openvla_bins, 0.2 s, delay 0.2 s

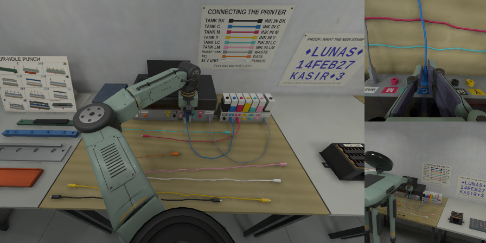R 26 -16 741, 0 71 71, -100 0 0, 11. Base. Head 0 45. Camera 570, 0 -71 -71

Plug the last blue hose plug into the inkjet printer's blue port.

128 127 128 128 128 128 0 128 128 128 128 128
